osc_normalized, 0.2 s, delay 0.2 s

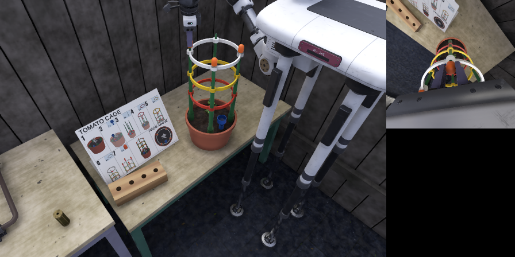R 472 299 595, 1 -1 -100, 81 -59 1, 23. Base. Camera -292 920 1153, 51 -43 -74, -64 -76 0

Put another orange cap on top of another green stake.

[0.003, -0.004, -0.022, 0.000, 0.000, 0.000, 1.00, 0.000, 0.000, 0.000]
